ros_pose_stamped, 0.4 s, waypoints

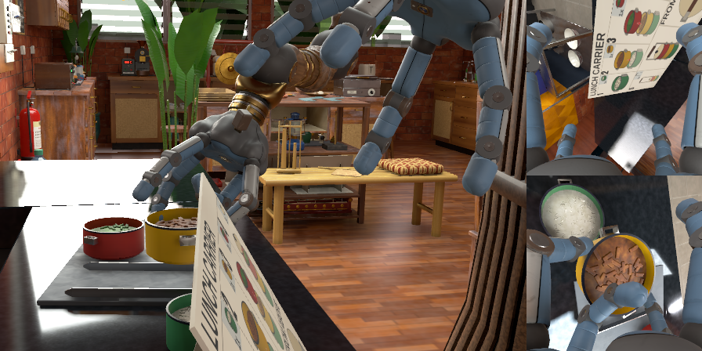R 580 306 150, 41 39 -82, 72 -69 3, 108, tips 0 -51 178, 109 0 179, -1 76 181, 26 0 113. L 414 703 355, 54 29 -79, -27 -83 -49, 195, tips 0 110 179, 110 0 179, 0 -110 179, -110 0 179. Camera 509 1239 404, -3 -98 -19, -100 3 2
right_pose: {position: {x: 0.5799, y: 0.3061, z: 0.1501}, orientation: {x: -0.877, y: -0.377, z: -0.280, w: 0.104}}
right_gripper: {position: 0.1077}
right_thumb: {thumb_x: 0.0000, thumb_y: -0.0508, thumb_z: 0.1779}
right_index: {index_x: 0.1094, index_y: 0.0000, index_z: 0.1790}
right_middle: {middle_x: -0.0014, middle_y: 0.0764, middle_z: 0.1806}
right_ring: {ring_x: 0.0256, ring_y: 0.0000, ring_z: 0.1129}
left_pose: {position: {x: 0.4138, y: 0.7027, z: 0.3545}, orientation: {x: -0.925, y: 0.200, z: -0.244, w: 0.210}}
left_gripper: {position: 0.1954}
left_thumb: {thumb_x: 0.0000, thumb_y: 0.1097, thumb_z: 0.1788}
left_index: {index_x: 0.1098, index_y: 0.0000, index_z: 0.1788}
left_middle: {middle_x: 0.0000, middle_y: -0.1097, middle_z: 0.1788}
left_ring: {ring_x: -0.1098, ring_y: 0.0000, ring_z: 0.1788}

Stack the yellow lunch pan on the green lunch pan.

right_pose: {position: {x: 0.5506, y: 0.3828, z: 0.1323}, orientation: {x: -0.880, y: -0.367, z: -0.284, w: 0.103}}
right_gripper: {position: 0.0936}
right_thumb: {thumb_x: 0.0000, thumb_y: -0.0344, thumb_z: 0.1724}
right_middle: {middle_x: 0.0000, middle_y: 0.0544, middle_z: 0.1788}
right_ring: {ring_x: 0.0256, ring_y: 0.0000, ring_z: 0.1128}
left_pose: {position: {x: 0.4135, y: 0.7025, z: 0.3546}, orientation: {x: -0.928, y: 0.197, z: -0.240, w: 0.207}}
